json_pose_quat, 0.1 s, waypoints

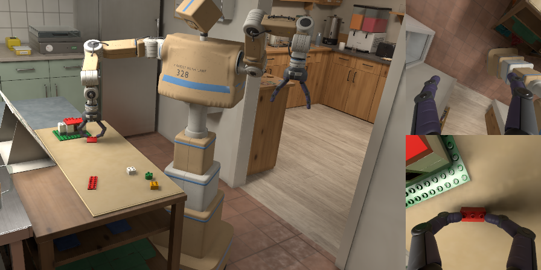R 361 -417 28, 0 0 -100, -53 85 0, 38, tips 0 -27 130, 0 27 131. L 300 501 383, 0 0 -100, 0 -100 0, 126, tips 0 75 146, 0 -74 147. Base. Camera 1838 671 831, -87 -30 -38, -36 93 9
{"right": {"position": [0.361, -0.417, 0.028], "rotation": [0.002, 0.275, -0.961, 0.001], "gripper": 0.038, "thumb": [0.000, -0.027, 0.130], "index": [0.000, 0.027, 0.131]}, "left": {"position": [0.300, 0.501, 0.383], "rotation": [0.000, -1.000, 0.000, 0.001], "gripper": 0.126, "thumb": [0.000, 0.075, 0.146], "index": [0.000, -0.074, 0.147]}, "base": [0.000, 0.000, 0.000]}

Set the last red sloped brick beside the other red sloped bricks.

{"right": {"position": [0.360, -0.417, 0.028], "rotation": [0.002, 0.282, -0.959, 0.001], "gripper": 0.036, "thumb": [0.000, -0.026, 0.130], "index": [0.000, 0.023, 0.130]}, "left": {"position": [0.300, 0.500, 0.383], "rotation": [0.000, -1.000, 0.000, 0.000]}, "base": [0.000, 0.000, -0.001]}
